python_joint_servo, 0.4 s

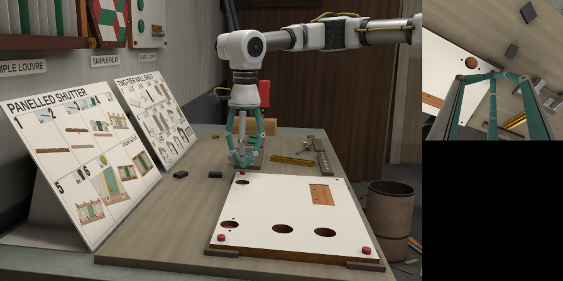R joints 90 69 -95 86 -90 84 -46, 527 -420 67, 0 0 -100, -45 -89 0, 0, tips 0 -3 199, 5 4 199, -4 4 199. Torso joints 377. Base. Camera 890 503 360, -28 -93 -23, -96 29 1
arm.servo_j([1.573, 1.201, -1.653, 1.497, -1.578, 1.465, -0.802])
arm.gripper.move(0.000)
arm.move_thumb(0.000, -0.003, 0.199)
arm.move_index(0.005, 0.004, 0.199)
arm.move_middle(-0.004, 0.004, 0.199)
torso.move(0.377)
base.move(0.000, 0.000, 0.000)

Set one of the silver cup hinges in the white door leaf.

arm.servo_j([1.604, 1.270, -1.631, 1.495, -1.571, 1.517, -0.874])
arm.gripper.move(0.023)
arm.move_thumb(0.000, -0.022, 0.199)
arm.move_index(0.019, 0.012, 0.199)
arm.move_middle(-0.018, 0.012, 0.199)
